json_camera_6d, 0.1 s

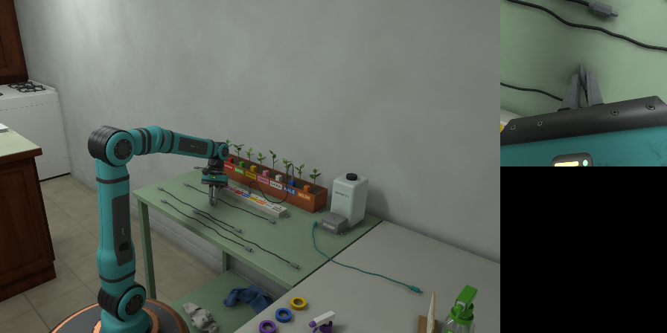R -165 154 1752, -9 100 3, -97 -9 20, 12. Base. Camera 816, 1 -93 -37
{"arm": {"position": [-0.165, 0.154, 1.752], "rotation": [-0.204, 0.010, -0.979, -0.975, -0.093, 0.203], "gripper": 0.012}, "base": [0.000, 0.000, 0.000]}

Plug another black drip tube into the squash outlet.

{"arm": {"position": [-0.153, 0.135, 1.741], "rotation": [-0.211, 0.096, -0.973, -0.975, -0.093, 0.203], "gripper": 0.000}, "base": [0.000, 0.000, 0.000]}
